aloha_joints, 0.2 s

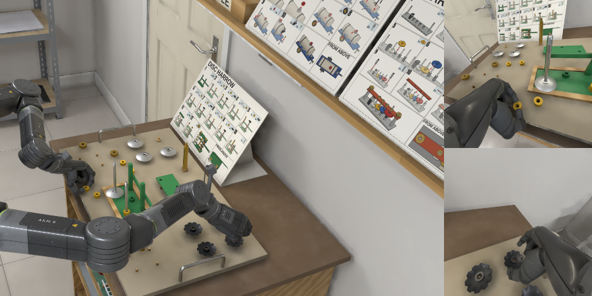R joints 99 39 -101 70 -123 54 -81, 725 -288 77, 30 30 -91, 71 -71 1, 35, tips 15 13 124, 15 81 125, 6 44 74, -10 40 66, -21 39 59. L joints 80 41 -98 139 25 -99 141, 407 104 18, 25 -34 -91, -81 -58 -1, 6, tips 17 -31 106, 18 -61 108, 6 -44 70, -10 -40 62, -21 -40 56. Torso joints 214. Base. Camera 64 -1255 1157, 43 70 -56, 88 -46 9
[1.394, 0.714, -1.702, 2.420, 0.432, -1.726, 2.454, 0.06, 0.017, -0.031, 0.106, 0.018, -0.061, 0.108, 0.006, -0.044, 0.070, -0.010, -0.040, 0.062, -0.021, -0.040, 0.056, 1.726, 0.680, -1.770, 1.216, -2.152, 0.940, -1.410, 0.36, 0.015, 0.013, 0.124, 0.015, 0.081, 0.125, 0.006, 0.044, 0.074, -0.010, 0.040, 0.066, -0.021, 0.039, 0.059, 0.214, 0.000, 0.000, 0.000]

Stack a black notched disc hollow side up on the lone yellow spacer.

[1.394, 0.714, -1.702, 2.420, 0.432, -1.726, 2.454, 0.00, 0.018, -0.036, 0.104, 0.019, -0.054, 0.104, 0.006, -0.044, 0.067, -0.010, -0.040, 0.059, -0.021, -0.039, 0.055, 1.727, 0.680, -1.770, 1.216, -2.152, 0.940, -1.410, 0.36, 0.015, 0.013, 0.124, 0.015, 0.081, 0.125, 0.006, 0.043, 0.074, -0.010, 0.040, 0.065, -0.021, 0.039, 0.059, 0.214, 0.000, 0.000, 0.000]
